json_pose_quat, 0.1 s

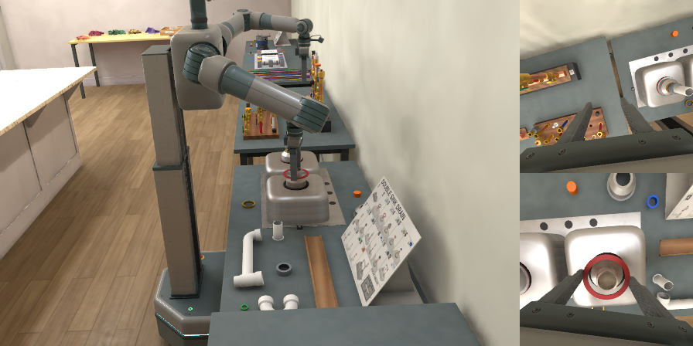R 411 -99 179, 0 -1 -100, -22 -98 1, 107. L 505 500 427, 0 0 -100, -11 -99 0, 67. Base. Camera 278 -1848 984, -1 91 -42, 100 -1 -4
{"right": {"position": [0.411, -0.099, 0.179], "rotation": [0.003, 0.994, -0.109, 0.000], "gripper": 0.107}, "left": {"position": [0.505, 0.500, 0.427], "rotation": [0.001, 0.998, -0.056, -0.001], "gripper": 0.067}, "base": [0.000, 0.000, 0.000]}

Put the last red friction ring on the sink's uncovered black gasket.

{"right": {"position": [0.411, -0.099, 0.170], "rotation": [0.002, 0.994, -0.109, 0.001], "gripper": 0.106}, "left": {"rotation": [0.001, 0.998, -0.055, -0.001]}}
